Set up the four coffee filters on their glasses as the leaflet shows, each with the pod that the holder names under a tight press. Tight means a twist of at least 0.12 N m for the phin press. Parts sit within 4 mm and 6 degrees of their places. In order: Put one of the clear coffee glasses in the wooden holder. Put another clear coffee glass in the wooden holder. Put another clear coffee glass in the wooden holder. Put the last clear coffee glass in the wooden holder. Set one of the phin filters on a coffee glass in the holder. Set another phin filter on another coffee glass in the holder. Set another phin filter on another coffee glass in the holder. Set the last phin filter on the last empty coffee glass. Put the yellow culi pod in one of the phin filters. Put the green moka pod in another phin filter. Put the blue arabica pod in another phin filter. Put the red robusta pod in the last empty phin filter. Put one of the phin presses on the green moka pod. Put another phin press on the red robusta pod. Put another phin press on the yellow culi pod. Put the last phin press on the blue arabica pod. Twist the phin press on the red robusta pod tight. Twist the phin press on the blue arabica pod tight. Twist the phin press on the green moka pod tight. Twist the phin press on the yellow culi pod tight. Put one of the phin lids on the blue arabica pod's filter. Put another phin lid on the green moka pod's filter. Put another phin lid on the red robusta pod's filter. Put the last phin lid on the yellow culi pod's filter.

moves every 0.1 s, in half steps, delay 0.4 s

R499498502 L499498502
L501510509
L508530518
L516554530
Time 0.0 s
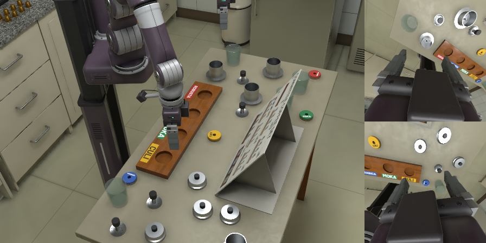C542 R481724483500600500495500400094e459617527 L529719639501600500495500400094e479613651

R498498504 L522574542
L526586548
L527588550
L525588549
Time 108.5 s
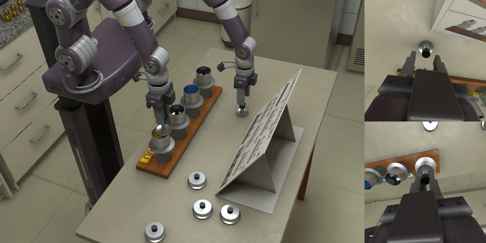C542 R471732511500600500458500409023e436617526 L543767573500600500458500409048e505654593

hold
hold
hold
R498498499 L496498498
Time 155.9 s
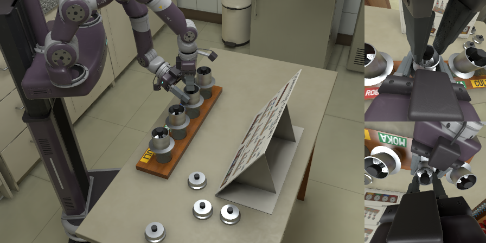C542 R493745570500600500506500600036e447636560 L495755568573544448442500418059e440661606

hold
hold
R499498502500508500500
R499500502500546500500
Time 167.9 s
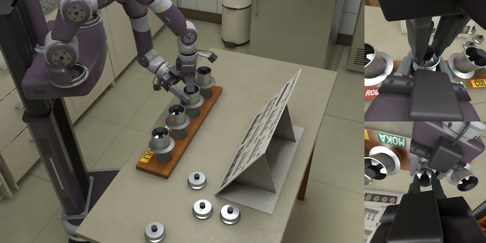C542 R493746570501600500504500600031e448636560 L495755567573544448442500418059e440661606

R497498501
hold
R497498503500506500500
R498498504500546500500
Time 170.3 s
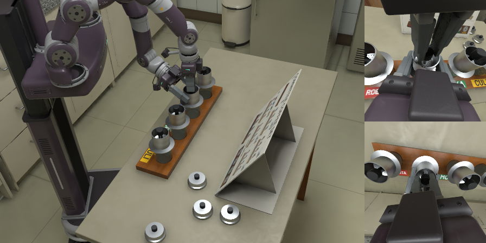C542 R493746569500600500468500405024e448636560 L495755568574544448442500418059e440661606

R497498503502610501500
R496498505500610500500
R496498505500610500500
R496498505500610500500
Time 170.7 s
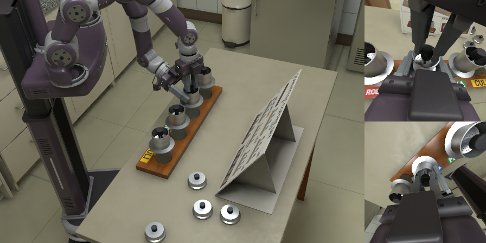C542 R493746569500600500409500459024e448636560 L495755568574544448443500418059e440661606

R497498503501610498500
R498498504501610498500
R498498504500602500510
R498498504500566500507
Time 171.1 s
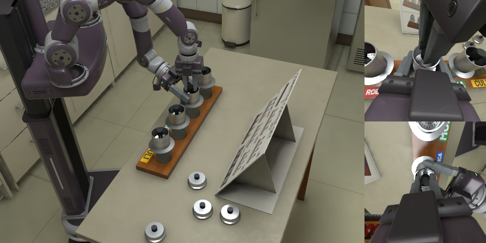C542 R493746569500600500408500539024e448636560 L495755568574544448443500418059e440661606

hold
hold
hold
hold
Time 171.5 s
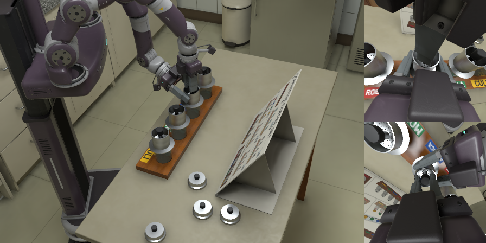C542 R493746569500600500454500589024e448636560 L495755568574544448443500418059e440661606

R497498501501492498500
R497498501501454498500
R497498501500412500500
R499498502500392500500
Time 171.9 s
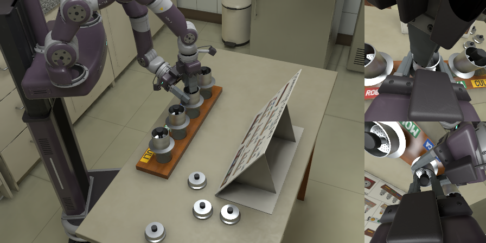C542 R493746570500600500455500589031e448636560 L495755567573544448442500418059e440661606

R497500501500388500500
R498500499500388500500
R498498499500388500500
R497498501500388500500
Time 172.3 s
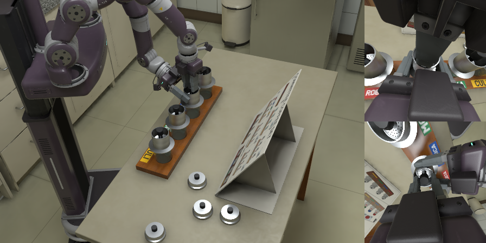C542 R493746570500600500415500553031e448636560 L495755567573544448442500418059e440661606

R497498501499388502500
R497498501499388502500
R497498501500388500500
R497498501502388501500
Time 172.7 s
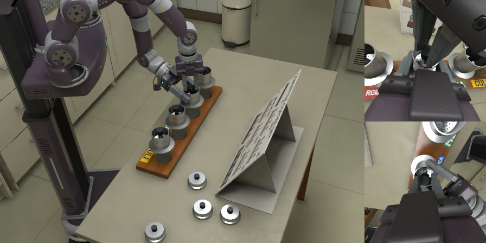C542 R493746570500600500404500473031e448636560 L495755567573544448442500418059e440661606

R498498499500388500500
R500498500500388500500
R497498501500388500500
R497498501500388500500
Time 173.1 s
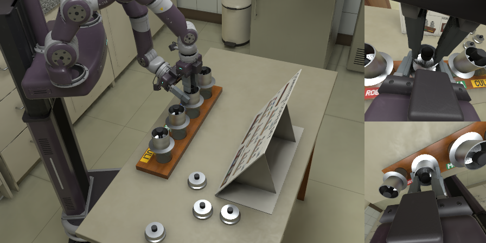C542 R493746570499600500456500410031e448636560 L495755567573544448442500418059e440661606

R497498501500388500500
R498498499500388500500
R500498500500388500500
R499498502500388500500
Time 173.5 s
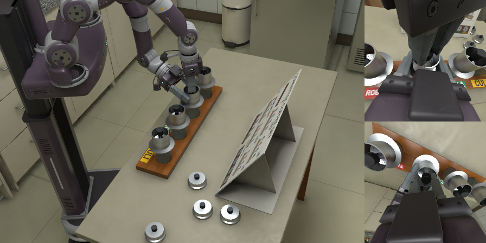C542 R493746570500600500537500407031e448636560 L495755567573544448442500418059e440661606

R497498501500394500500
R497498501500434500500
R497498501500476500500
hold
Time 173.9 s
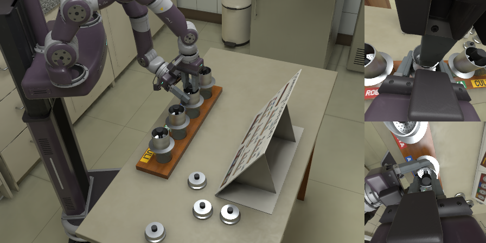C542 R493746570500600500594500465031e448637560 L495755567573544448442500418059e440661606

hold
R498500499501502498481
hold
R496498500
